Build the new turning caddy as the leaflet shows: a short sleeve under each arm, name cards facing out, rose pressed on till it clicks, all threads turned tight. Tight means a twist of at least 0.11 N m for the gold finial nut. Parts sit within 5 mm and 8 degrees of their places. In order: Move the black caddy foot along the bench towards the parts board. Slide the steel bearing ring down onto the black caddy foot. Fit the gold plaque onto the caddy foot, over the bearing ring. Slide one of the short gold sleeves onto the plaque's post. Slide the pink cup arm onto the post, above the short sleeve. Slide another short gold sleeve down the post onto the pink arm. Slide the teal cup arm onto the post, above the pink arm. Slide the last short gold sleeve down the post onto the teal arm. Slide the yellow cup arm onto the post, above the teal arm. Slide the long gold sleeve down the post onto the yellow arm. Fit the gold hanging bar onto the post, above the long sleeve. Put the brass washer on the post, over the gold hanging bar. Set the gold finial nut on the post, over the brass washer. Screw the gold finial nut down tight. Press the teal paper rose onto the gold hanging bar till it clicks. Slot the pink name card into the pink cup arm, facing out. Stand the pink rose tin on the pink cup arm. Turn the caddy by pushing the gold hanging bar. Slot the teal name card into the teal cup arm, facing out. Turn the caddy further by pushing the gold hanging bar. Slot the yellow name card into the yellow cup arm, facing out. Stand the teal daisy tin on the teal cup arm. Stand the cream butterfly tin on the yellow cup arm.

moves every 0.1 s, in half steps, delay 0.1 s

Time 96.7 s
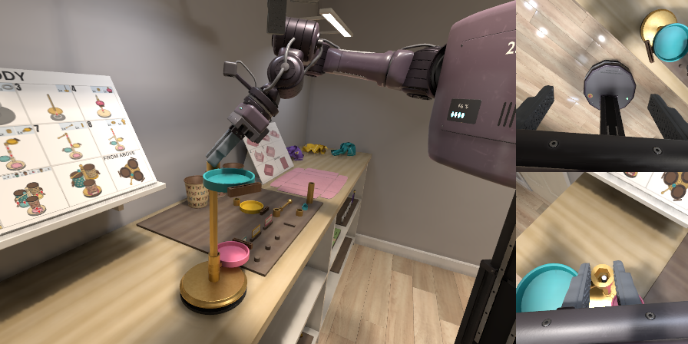C517 R478534375435575485478500597026e541475457 L507484321500600500489500599110e582420296

R502508499
R503502498
R503500498
hold
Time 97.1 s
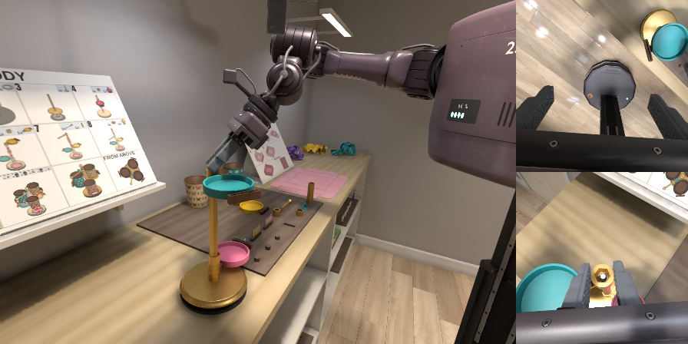C517 R478537376435575485478500597026e541477458 L507484321500600500489500599110e582420296

hold
R503508498
R503520498
R503538498
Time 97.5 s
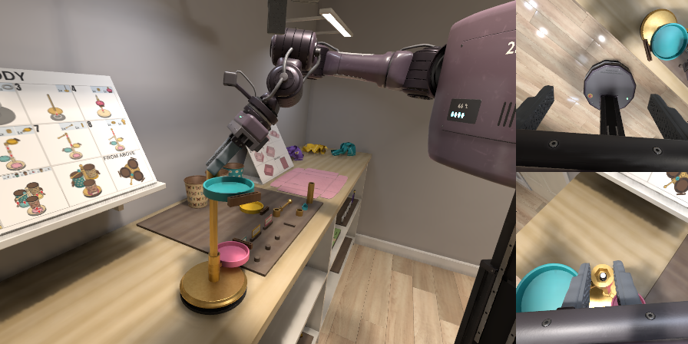C517 R478539376435575485478500597026e540477458 L507484321500600500489500599110e582420296

R503556498
R503570498
R503580498e498532497
R503586498e497532495
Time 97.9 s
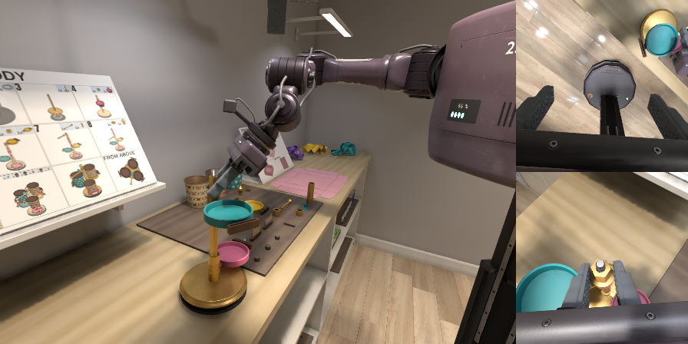C517 R478553376435575485478500597026e540483458 L507484321500600500489500599110e581420296

R503584498
R503580498
R503572498
R503556498
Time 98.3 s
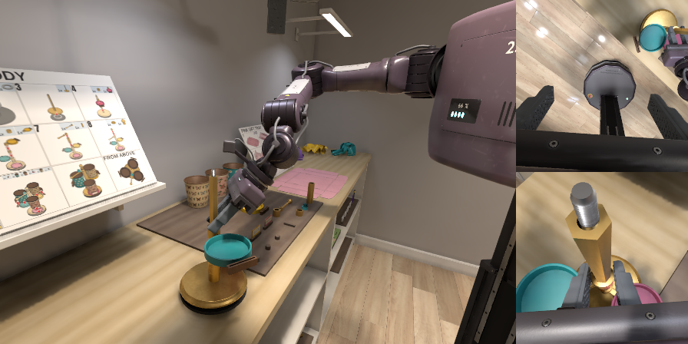C517 R478572376435575485478500597026e539490457 L507484321500600500489500599110e581420296

R503538498
R504526500
R504518500
R503508498
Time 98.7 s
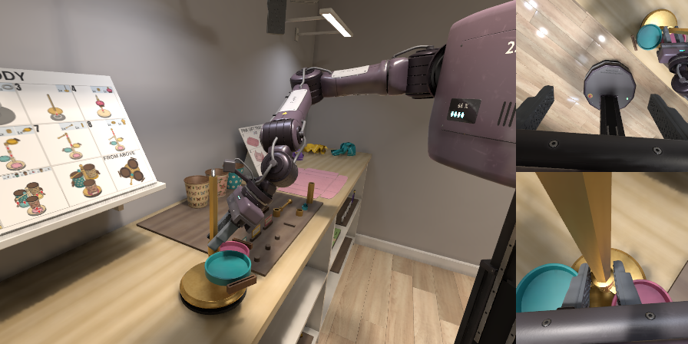C517 R478580376435574485478500597026e539495455 L507484321500600500489500599110e581420296

hold
hold
R503500498500500500512
hold
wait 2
